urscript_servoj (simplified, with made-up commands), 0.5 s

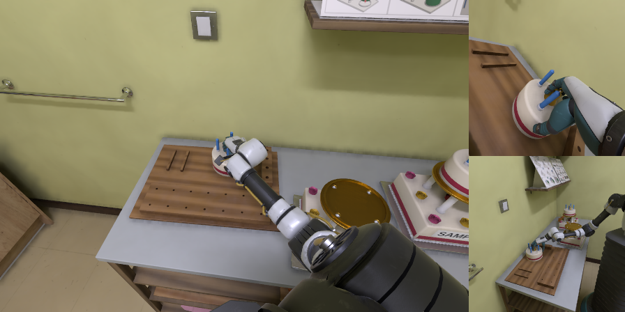R joints 12 28 82 10 -43 22, 552 -469 86, 28 -9 -96, 90 -31 30, 78, tips 15 1 125, 22 87 126, 4 101 125, -13 94 121, -27 90 109. Torso joints 451. Base. Head -41 44. Camera 53 -59 717, 54 -47 -70, -66 -76 0
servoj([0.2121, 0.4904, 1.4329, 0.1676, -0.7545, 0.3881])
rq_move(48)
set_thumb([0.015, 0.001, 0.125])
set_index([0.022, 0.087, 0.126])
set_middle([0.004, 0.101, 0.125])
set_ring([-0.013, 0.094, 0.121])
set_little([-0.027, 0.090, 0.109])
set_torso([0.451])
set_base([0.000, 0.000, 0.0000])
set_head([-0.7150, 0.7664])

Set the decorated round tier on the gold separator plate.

servoj([0.2142, 0.5035, 1.4668, 0.1758, -0.7927, 0.3929])
rq_move(89)
set_thumb([0.014, 0.026, 0.124])
set_index([0.020, 0.080, 0.126])
set_middle([0.005, 0.089, 0.125])
set_ring([-0.011, 0.088, 0.122])
set_little([-0.028, 0.092, 0.109])
set_base([0.000, 0.000, 0.0001])
set_head([-0.7139, 0.7660])
